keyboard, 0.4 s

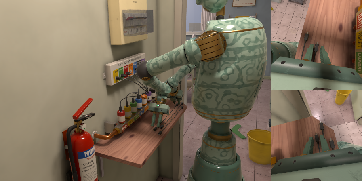R 268 585 1514, 28 81 52, 89 0 -46, 24. L 88 585 1171, -27 81 -53, -89 0 46, 24. Base. Camera 615, -1 31 95, 100 4 0

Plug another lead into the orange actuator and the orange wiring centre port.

R> d1 f10 w1 L> a1 f10 s1
